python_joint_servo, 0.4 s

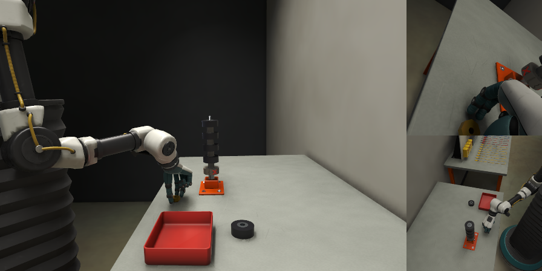R joints -3 7 96 22 -59 -25, 418 -232 19, 0 1 -100, 93 37 0, 43, tips 16 18 125, 24 75 126, 6 75 126, -10 40 66, -21 39 59. Torso joints 462. Base. Camera -146 -886 344, 73 67 -14, 67 -74 -3
arm.servo_j([-0.059, 0.130, 1.681, 0.390, -1.022, -0.436])
arm.gripper.move(0.043)
arm.move_thumb(0.016, 0.018, 0.125)
arm.move_index(0.024, 0.075, 0.126)
arm.move_middle(0.006, 0.075, 0.126)
arm.move_ring(-0.010, 0.040, 0.066)
arm.move_little(-0.021, 0.039, 0.059)
torso.move(0.462)
base.move(0.000, 0.000, 0.000)

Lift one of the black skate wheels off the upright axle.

arm.servo_j([-0.052, 0.131, 1.671, 0.392, -1.020, -0.438])
arm.move_thumb(0.015, 0.017, 0.125)
arm.move_index(0.024, 0.076, 0.126)
